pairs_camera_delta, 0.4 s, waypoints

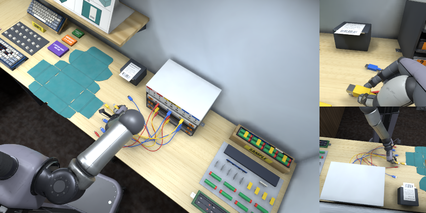R -232 7 1195, -47 -18 86, 79 -53 32, 4, tips 12 26 105, 14 46 106, 5 38 53, -8 36 47. Base. Camera 1130, 5 -45 -89

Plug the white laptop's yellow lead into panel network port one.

position x=+80 y=+1 z=-63 rotation rx=-1.3 ry=+12.2 rz=+23.9 grip=-4 thumb thumb_x=+3 thumb_y=+24 thumb_z=-9 index index_x=+4 index_y=-24 index_z=-12 middle middle_x=+0 middle_y=+0 middle_z=+0 ring ring_x=+0 ring_y=+0 ring_z=+0 | base forward=+0 left=+0 turn_left=+0.0
